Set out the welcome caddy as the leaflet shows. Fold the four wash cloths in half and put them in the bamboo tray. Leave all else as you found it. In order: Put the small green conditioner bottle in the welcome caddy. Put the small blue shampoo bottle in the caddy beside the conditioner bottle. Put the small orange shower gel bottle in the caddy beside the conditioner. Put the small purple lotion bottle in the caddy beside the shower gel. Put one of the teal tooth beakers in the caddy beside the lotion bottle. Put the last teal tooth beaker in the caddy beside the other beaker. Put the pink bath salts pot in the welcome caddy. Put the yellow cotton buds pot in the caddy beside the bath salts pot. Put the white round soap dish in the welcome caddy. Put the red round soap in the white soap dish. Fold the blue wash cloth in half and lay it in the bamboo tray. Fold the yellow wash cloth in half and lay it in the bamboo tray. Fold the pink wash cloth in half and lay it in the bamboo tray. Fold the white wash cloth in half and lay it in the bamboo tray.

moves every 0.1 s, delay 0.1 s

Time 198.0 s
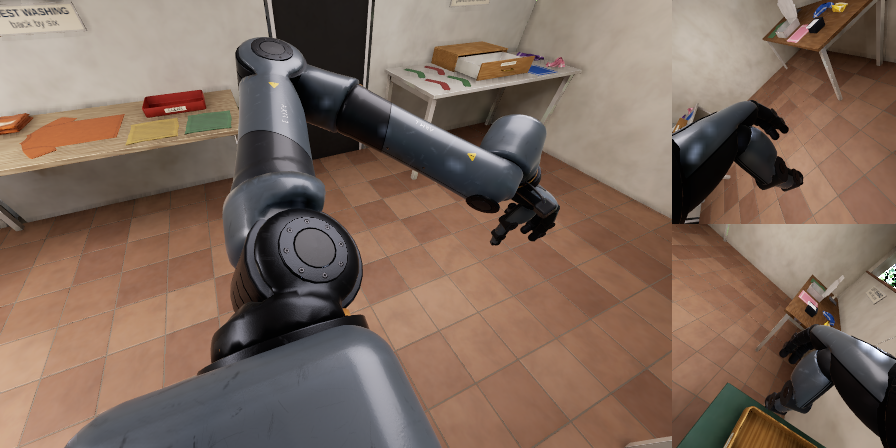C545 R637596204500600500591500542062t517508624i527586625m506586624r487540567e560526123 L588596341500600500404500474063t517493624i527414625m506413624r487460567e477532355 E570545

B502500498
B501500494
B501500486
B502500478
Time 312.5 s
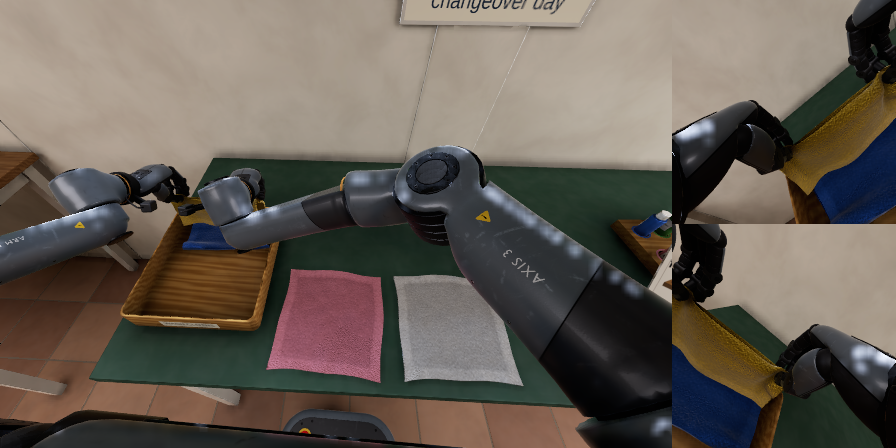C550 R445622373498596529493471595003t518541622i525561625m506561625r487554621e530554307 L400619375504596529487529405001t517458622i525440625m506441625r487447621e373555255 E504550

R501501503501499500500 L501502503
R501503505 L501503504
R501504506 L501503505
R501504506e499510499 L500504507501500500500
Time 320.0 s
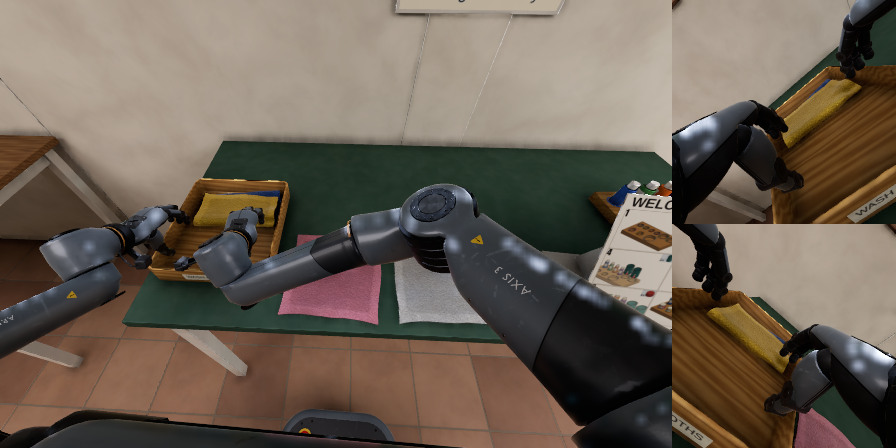C550 R445635352498595531492469595067t516505624i527588625m506588625r484589621e535567306 L400633354504595530487531406067t516495624i527412624m506411624r484411621e374566235 E504550

R511494498498501500500 L511495499498500500500
R513494498497501500500 L513494499497500501500
R515493497497500500500 L516493498497501501500
R518492496496500500500 L519493497497501500500
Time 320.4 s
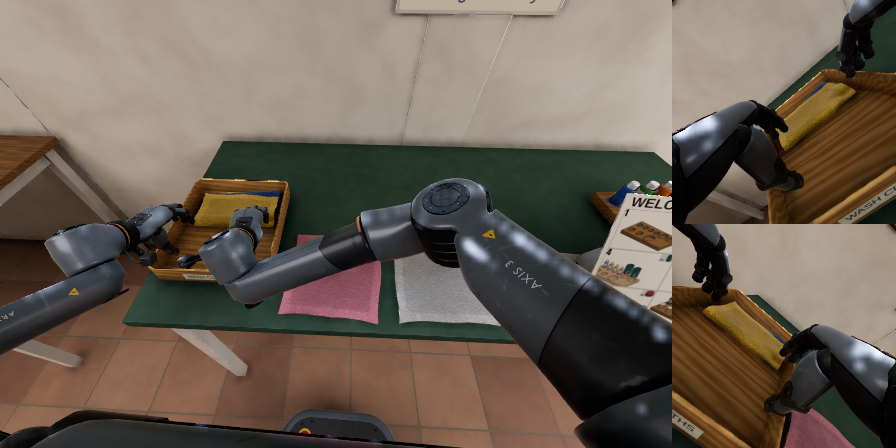C550 R449632352498596529493471595067t516505624i527588625m506588625r484589621e538566307 L404631354503596528487528405067t516495624i527412624m506411624r484411621e373564236 E504550

R521491496496501499500e520490506 L521493497496501500500
R524492496496501499500 L525493496496501501500
R527495495496501500500 L528495496496501501500
R530497495496501500500 L529497496497500500500
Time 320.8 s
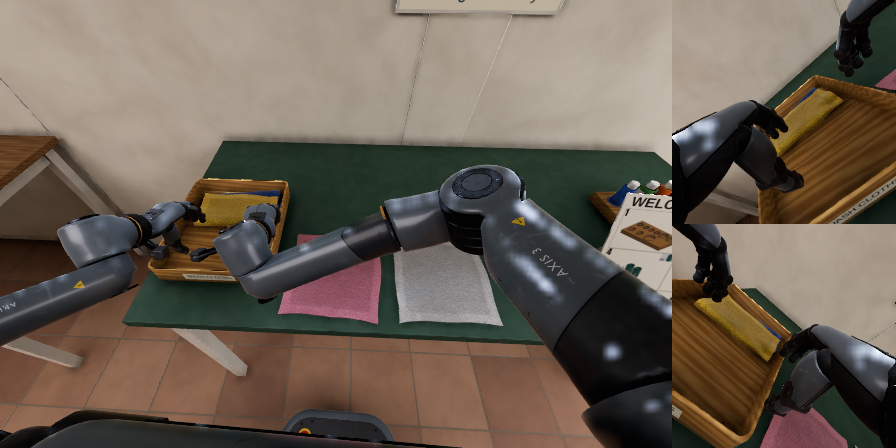C550 R457629350499597524494476597067t516505624i527588625m506588625r484589621e548562309 L413628352503597523485523404067t516495624i527412624m506411624r484411621e373560239 E504550

R530499495497501500500e528495501 L530498496497501500500
R530500495497501499500e527494500 L531500496497501500500
R530501494497501499500e526494499 L531500496498501500500
R531501495497501500500 L531500495498501500500
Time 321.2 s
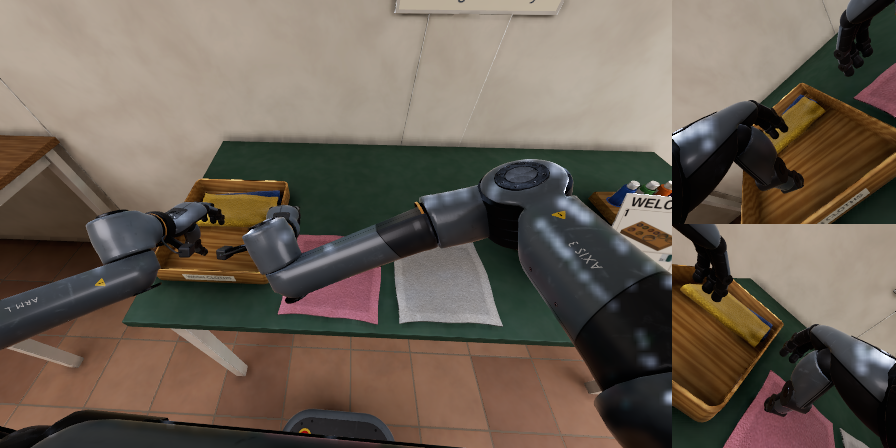C550 R470628347499598519495481598067t516505624i527588625m506588625r484589621e560561310 L425627351503598518484518403067t516495624i527412624m506411624r484411621e373562244 E504550

R531500495497501500500 L531500495497501501500
R531501495497501499500 L531501496497501501500
R530501495497501499500e527494494 L531500496497501500500
R530501495497501500500e527492493 L530500496497501500500
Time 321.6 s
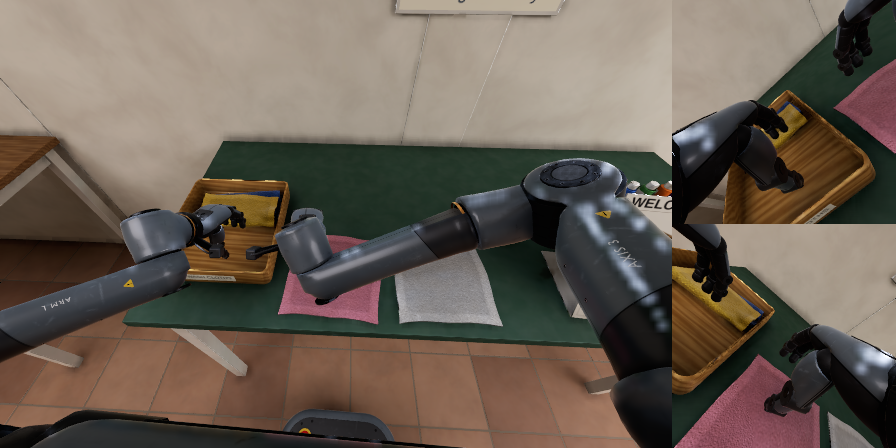C550 R483629345499599515496485599067t516505624i527588625m506588625r484589621e572559308 L439628348502599514483515403067t516495624i527412624m506411624r484411621e375570250 E504550

R530500495497501500500e526492492 L530500495497501500500
R530500495 L531500495498501501500
R531501495497501500500 L531500496498501501500
R532501494497501499500 L531501496497501500500
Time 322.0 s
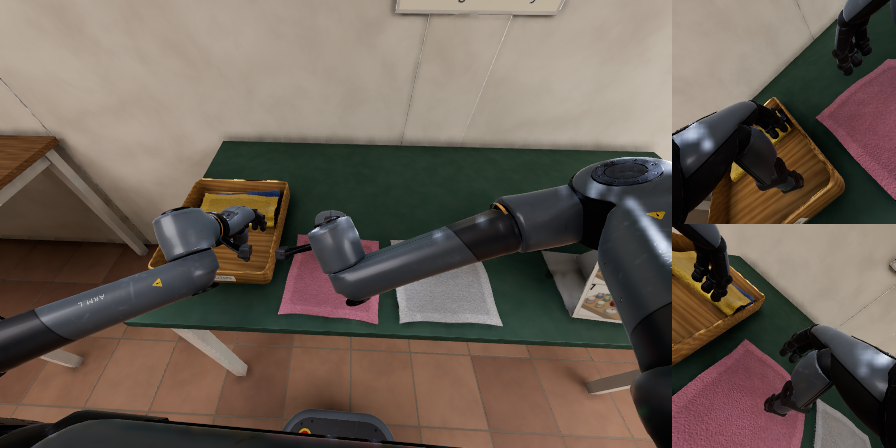C550 R498629342499599511497489599067t516505624i527588625m506588625r484589621e588556303 L454628346501599510482510402067t516495624i527412624m506411624r484411621e380581259 E504550

R530502495497501499500e525492487 L530502496497501500500
R528504495497501500500e522493487 L528504495497501500500
R525508496497501500500e520497487 L524509496
R522513496e515502489 L521514497498501501500
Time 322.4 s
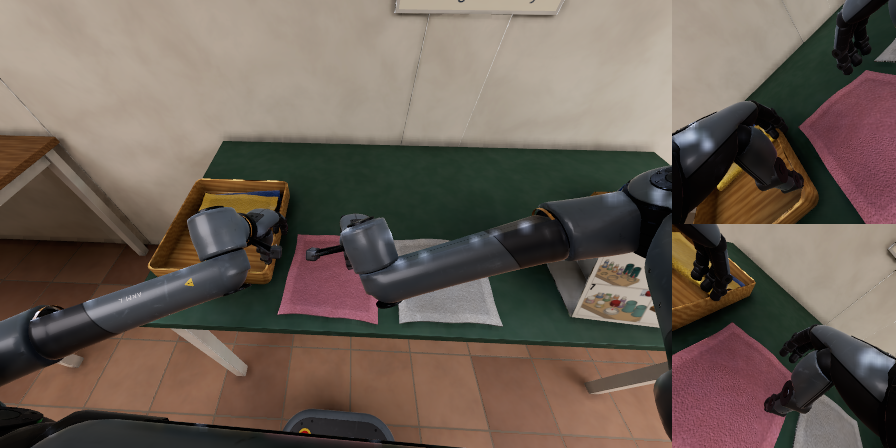C550 R511630340500600506499494600067t516505624i527588625m506588625r484589621e597554297 L466629344501600506480506402067t516495624i527412624m506411624r484411621e386589266 E504550

R518519496498500500500e511506491 L517519497498501501500
R514522497498500500500e506509494 L514522498
R511521499e504507496 L510522498499500500500
R509518499499500500500e502507497 L508519498499500500500
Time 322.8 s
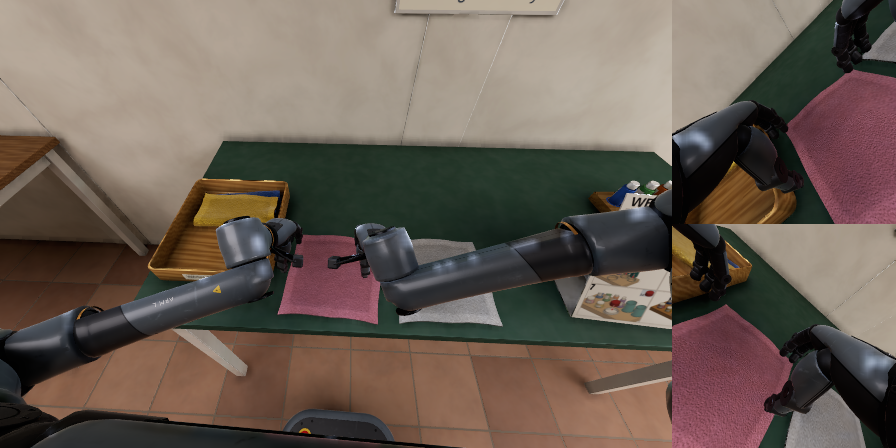C550 R518638338500600504499496600067t516505624i527588625m506588625r484589621e601556294 L473638343500600504480504402067t516495624i527412624m506411624r484411621e391595268 E504550

R507516498 L507515499499500500500
R506514498499500500500 L507514499499500500500
R505511499499501500500 L506511499
R504509500 L504509499
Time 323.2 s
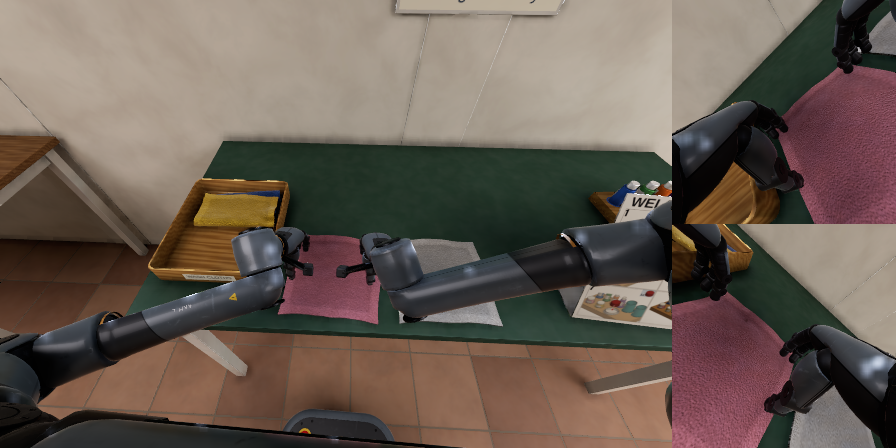C550 R521644338500600502499498600067t516505624i527588625m506588625r484589621e602559293 L476644343500600502480502402067t516495624i527412624m506411624r484411621e394597268 E504550

R502505499 L502505499
hold
hold
hold
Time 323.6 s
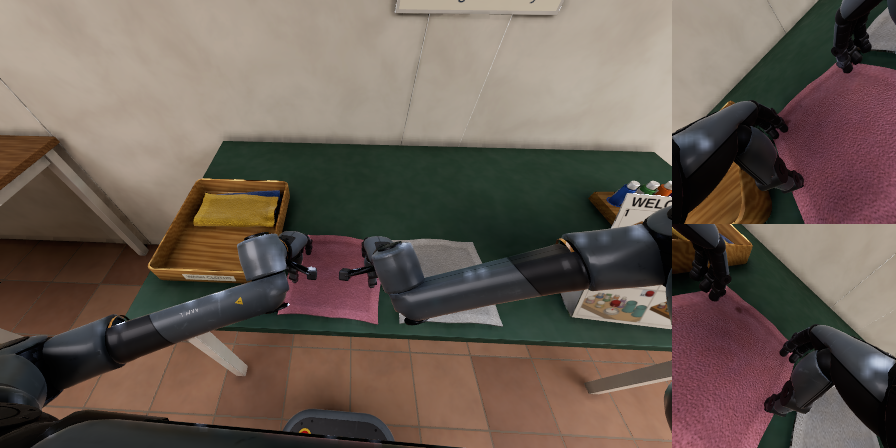C550 R522647338500600502500498600067t516505624i527588625m506588625r484589621e602560293 L477646342500600502480502402067t516495624i527412624m506411624r484411621e395599268 E504550

R500503501499500500500 L499503501499500500500
R500507501 L499507501
R500509500 L500508501
R500509500 L500508501
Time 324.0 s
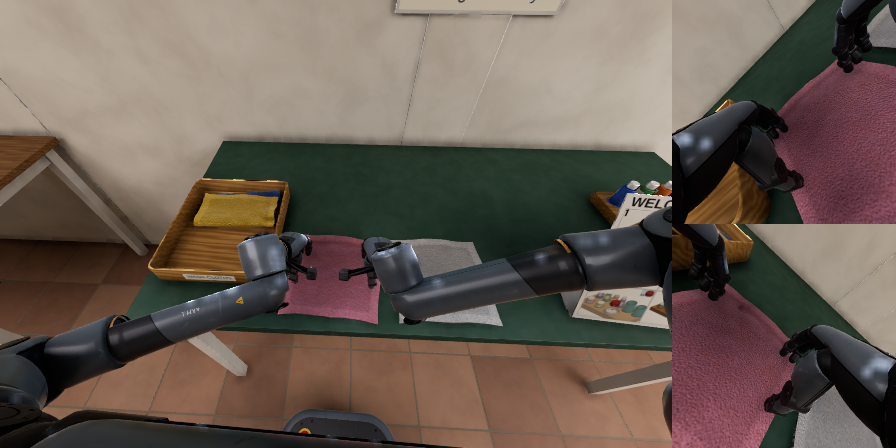C550 R522649338500600501500499600067t516505624i527588625m506588625r484589621e602561293 L477648343500600501480501402067t516495624i527412624m506411624r484411621e395599268 E504550

R500507500 L500507501
R500507500 L500507500e499499501
R500506500 L500506500
R500506500 L500505501
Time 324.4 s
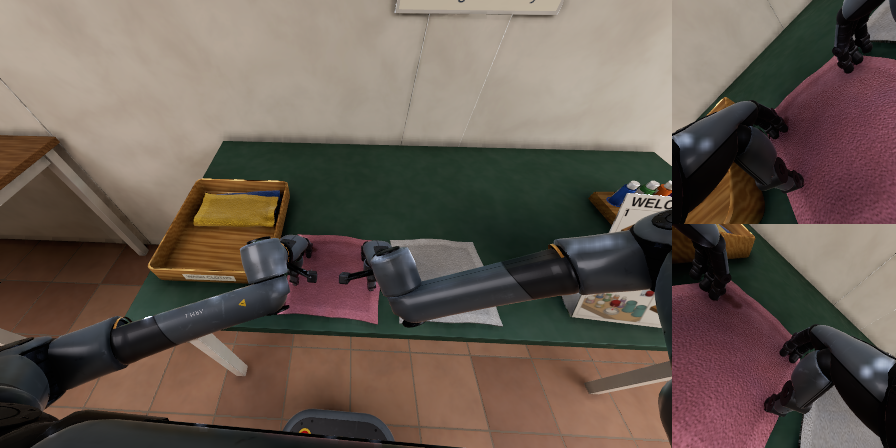C550 R522652338500600501500499600067t516505624i527588625m506588625r484589621e601563293 L476651343500600501480501402067t516495624i527412624m506411624r484411621e395599268 E504550

R500505500 L500504501
R500504500 L500503500
L500502500
R500502500 L500502500
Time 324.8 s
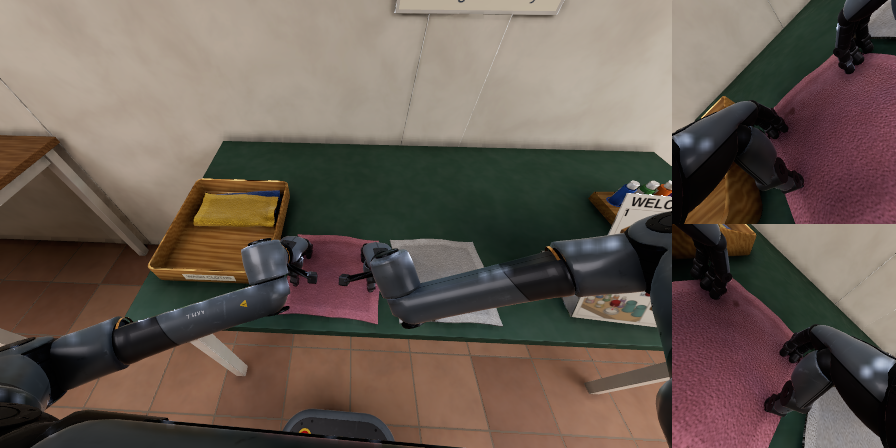C550 R522654338500600501500499600067t516505624i527588625m506589625r484589621e601564293 L476653343500600501480501402068t516495623i527412624m506411624r484411621e396600268 E504550

L500502500
Rt501499499 Lt501500500
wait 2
R500502500t501502500i500498500m500498500r500498500 L500502500t501498500i500501500m500502500r500502500
R500502500499500500500t501509501i500497500r501494500 L500502500499500500500t501493500i500505500r501507500
Rt501519500i499491500m500495500 Lt501482500i499510500m500505500
Rt502530497i499485499m500491499 Lt502471497i499517499m500509499
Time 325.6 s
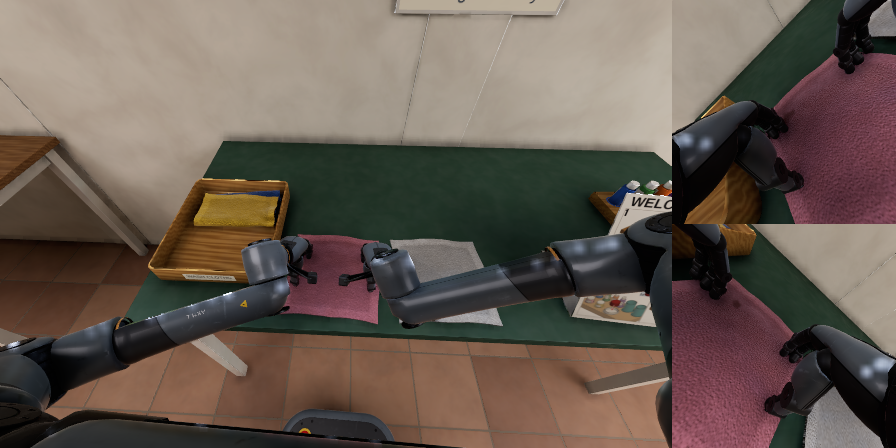C550 R522654338500600501500499600064t517507623i527588625m506588624r484585621e601564293 L477653343500600501480501402064t517493623i527414624m506412624r484416621e396600268 E504550

Rt502528496i499485499m500490499r500498500 Lt502473496i499516499m500510499r500504500
Rt502518496i499488498m500490499r501493500 Lt501484497m500510499r501507500
Rt500505499i499492499m500491500r501489500 Lt500497500i500506500m500509500r501510500
Rt499498501r501490500 Lt499503501r501509500
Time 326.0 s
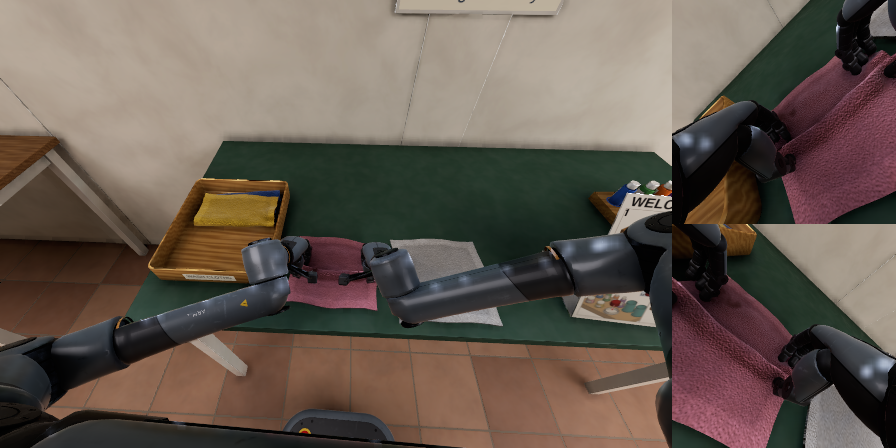C550 R522654338500600501500499600027t518534620i526575624m506579624r484581621e601564293 L477653343500600501479501402027t518467621i526428624m506420624r485421621e396600268 E504550

Rt499493502i500499500m500497500r500497500 Lt499506501i500500501m500503500r500503500
Rt499486503i500504501m500503501r500504500 Lt499513502i501494500m500498500r500495500
Rt499482502i501508501m500506501r499508500 Lt499516502i501490500m500496500r499491500
Rt499483502i501508501 Lt499515502i501490501m500496501
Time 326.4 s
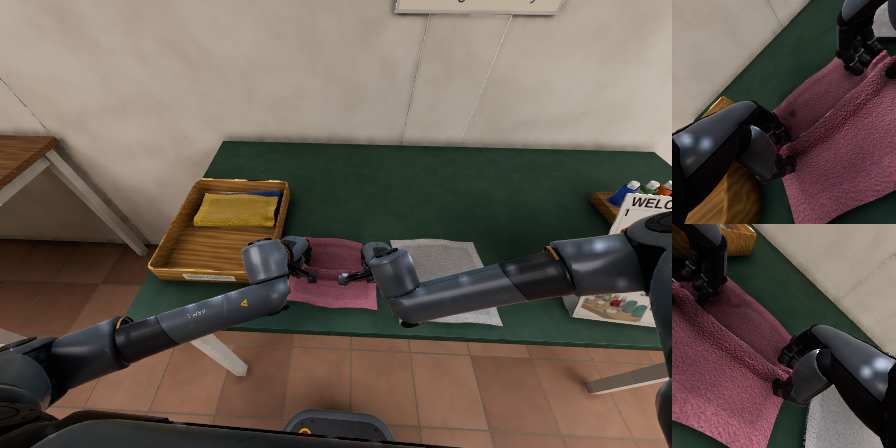C550 R522654338500600501500499600032t517526623i526574624m506576624r485575621e601564293 L477653343500600501479501402034t517475623i526428624m506423624r485425621e396600268 E504550

Rt500485500i501507500m500505500 Lt499513501i501491501m500496501
Rt500488500i501506500m500505500 Lt500511500
Rt500490500r500501500 Li501494500m500497501
Lt500507500
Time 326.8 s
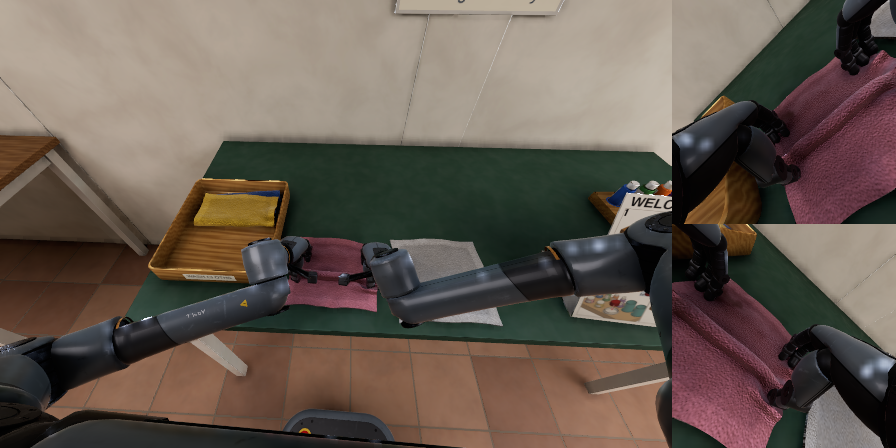C550 R522654338500600501500499600051t517513623i527581625m506580624r484580621e601564293 L477653343500600501479501402050t517488624i526421625m506420624r484420621e396600268 E504550

Lt500504500m500497501
Rt500501500i500499500m500499501r500498500 Lt500498500i500500499m500501500r500502500
Rt500507500i500497500m500499500r500495500 Lt500493500i500503500r501506500
Rt501520498i499490499m500496499 Lt501481498i499510499m500505499
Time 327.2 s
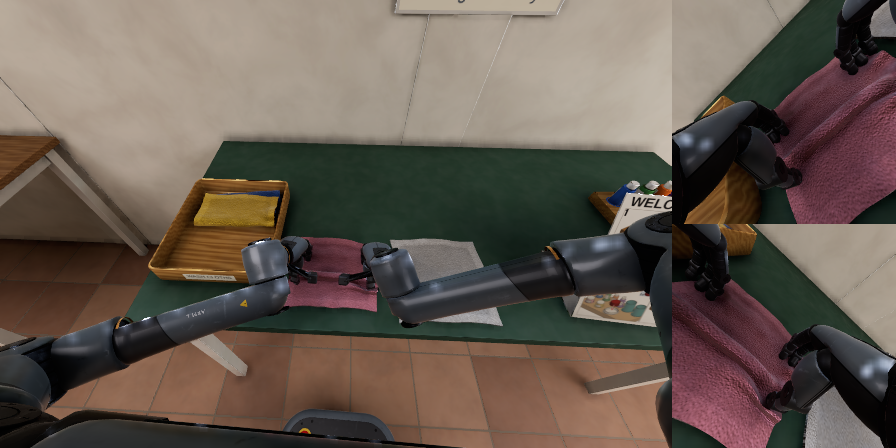C550 R522654338500600501500499600053t517511624i527581625m506581624r485578621e601564293 L477653343500600501479501402053t517490624i527419624m506421624r485422621e396600268 E504550

Rt502531494i499484498m500492499 Lt502470495i499516498m500508498
Rt503533492i499482497m500490499r500497500 Lt503468492i499519497m500511498r500503500
Rt502521494i499486497m500490499r501494500 L500502500t502480495m500511499r501506500
Rt500503500i499493499m500493500r501492500 Lt500497500i500506500r501508500
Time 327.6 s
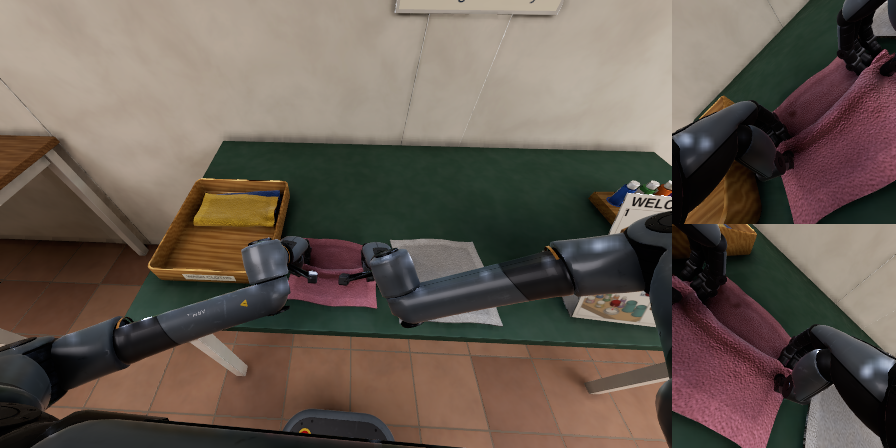C550 R522654338500600501500499600009t519543617i525566623m506572623r485573621e601564293 L477653343500600501480501402008t519458618i525437622m506430623r485428621e396600268 E504550

Rt499496502i500497500m500496500 Lt499505502i500501500m500504500r500506500
Rt498488504i500502501m500500501r500500499 Lt499511504i500496501m500499501r500499500
Rt498481505i501507502m500504501r500505500 Lt498518504i501491501m500495501r499494500
Rt498481504i501508502m500505501r499506500 Lt499517503i501489502m500494501r499493500
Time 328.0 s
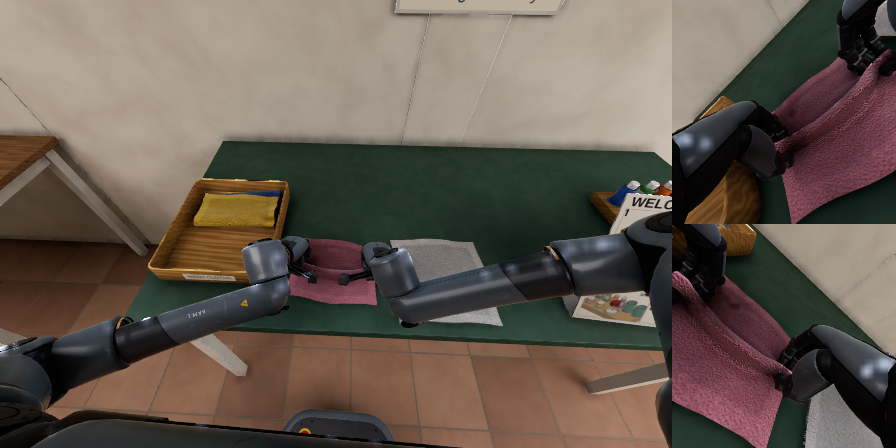C550 R522654338500600501500499600016t518536621i525566623m506570624r485569621e601564293 L477653343500600501479501402015t518465621i525436623m506431623r486432621e396600268 E504550

Rt499485502i501508501 Lt499515502i501490502m500494501
Rt499488501i501507500m500504500 Lt499512501i501491501m500494501
Rt500490501i501506500m500504501 Lt500509501i501493501
Rt500491501 Lt500507501
